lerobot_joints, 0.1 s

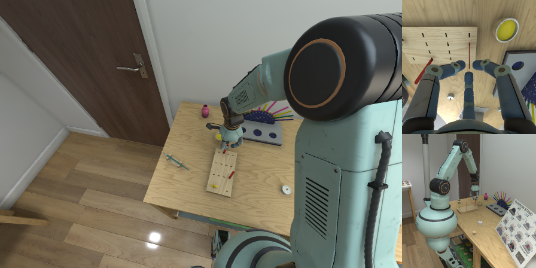R joints -25 32 113 -10 34 66, 411 174 121, -1 -8 -100, 84 -54 3, 16, tips 0 -16 146, 14 8 146, -13 8 146. Torso joints 317. Base. Head 12 57. Camera 37 225 756, 53 11 -84, 21 -98 0
{"j1.pos": -24.8, "j2.pos": 31.9, "j3.pos": 112.7, "j4.pos": -10.1, "j5.pos": 34.0, "j6.pos": 65.9, "grip.pos": 11, "thumb_x.pos": 0.0, "thumb_y.pos": -16.1, "thumb_z.pos": 146.3, "index_x.pos": 14.1, "index_y.pos": 8.1, "index_z.pos": 146.2, "middle_x.pos": -13.5, "middle_y.pos": 7.6, "middle_z.pos": 146.2, "t1.pos": 317.0, "forward.pos": 0.0, "left.pos": 0.0, "turn_left.pos": 0.0, "pan.pos": 12.1, "tilt.pos": 57.0}

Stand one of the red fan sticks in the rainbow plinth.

{"j1.pos": -24.8, "j2.pos": 32.4, "j3.pos": 112.7, "j4.pos": -10.2, "j5.pos": 33.4, "j6.pos": 66.2, "grip.pos": 11, "thumb_x.pos": 0.0, "thumb_y.pos": -15.9, "thumb_z.pos": 146.4, "index_x.pos": 13.4, "index_y.pos": 7.7, "index_z.pos": 146.3, "middle_x.pos": -13.6, "middle_y.pos": 7.6, "middle_z.pos": 146.1, "t1.pos": 317.0, "forward.pos": 0.0, "left.pos": 0.1, "turn_left.pos": 0.0, "pan.pos": 12.0, "tilt.pos": 56.9}
